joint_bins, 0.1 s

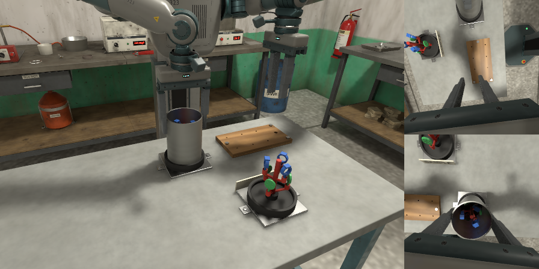R joints 109 30 -119 107 102 -67 70, 581 -147 126, 0 0 -100, -1 -100 0, 101. L joints 106 34 -103 108 99 -82 -12, 579 142 198, 4 1 -100, -99 -10 -4, 42. Torso joints 684. Base. Camera 1206 -315 480, -81 29 -51, 32 95 2

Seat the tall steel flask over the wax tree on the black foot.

127 128 128 128 127 128 128 255 128 128 128 128 128 128 128 84 128 128 128 128
